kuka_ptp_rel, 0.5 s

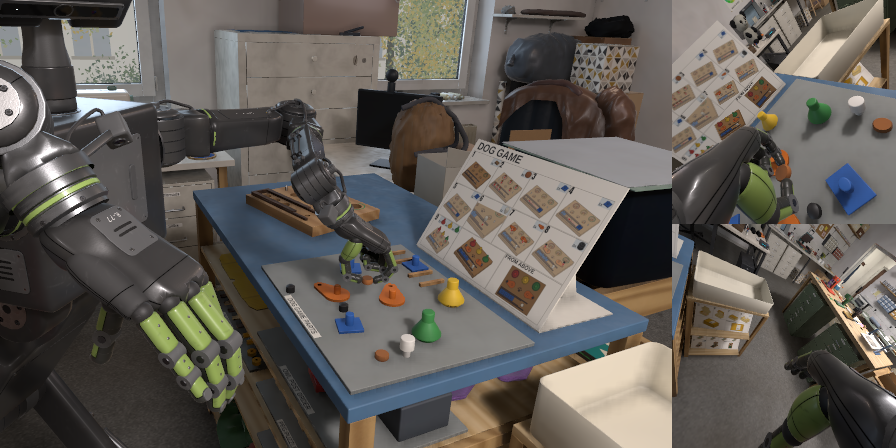R joints 57 72 -17 130 -101 103 -135, 376 -317 258, 0 0 -100, 100 0 0, 96, tips 15 -12 123, 21 106 124, 4 106 125, -13 107 122, -28 104 102. L joints 89 61 -101 128 45 -82 94, 444 245 63, 0 0 -100, -94 -34 0, 8, tips 18 -30 107, 18 -63 108, 7 -43 68, -10 -41 61, -21 -40 55. Torso joints 414. Base. Camera 594 -638 526, -22 91 -36, 97 25 4

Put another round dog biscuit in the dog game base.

R: PTP_REL {A1 0.07, A2 -0.12, A3 -0.11, A4 -0.09, A5 -0.11, A6 0.05, A7 -0.04}
L: PTP_REL {A1 -1.81, A2 22.58, A3 0.85, A4 5.28, A5 -1.30, A6 6.20, A7 -8.55}
L: GRIP(6.2)
